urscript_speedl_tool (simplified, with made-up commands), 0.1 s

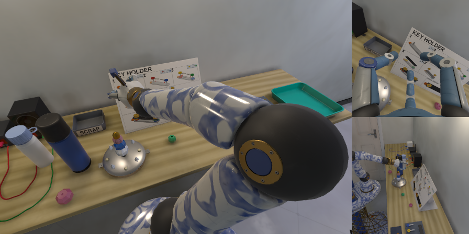R -190 384 533, -46 41 79, 88 10 47, 52, tips 0 -38 146, 28 16 146, -28 16 146. Base. Camera 1563, 0 70 71, 100 0 0

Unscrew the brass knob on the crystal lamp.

speedl(in_tool([-0.051, 0.021, -0.145, 0.38, -0.37, 0.36]), a=5)
rq_move(191)
set_thumb([0.000, 0.063, -0.025])
set_index([-0.115, -0.065, -0.037])
set_middle([0.118, -0.064, -0.037])
set_base([0.000, 0.000, 0.00])
